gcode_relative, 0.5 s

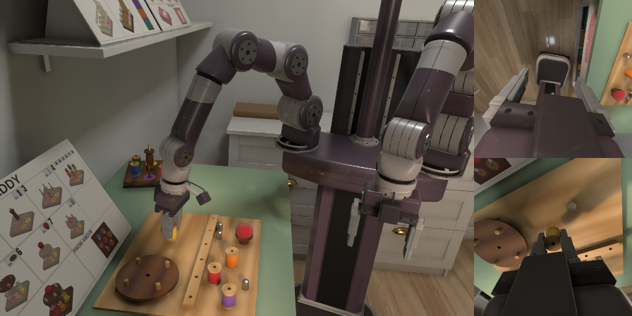R 390 -431 837, 1 -11 -99, -100 -5 -1, 31. L 410 55 955, 0 0 -100, 0 -100 0, 94. Base. Camera 1037 -24 1377, -86 -31 -41, -36 93 4

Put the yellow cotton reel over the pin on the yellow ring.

T1 G91 G1 X-95.0 Y-65.1 Z34.1 A0.1 B-0.1 C-6.1 S0.0
T2 G91 G1 X-0.3 Y-0.2 Z0.2
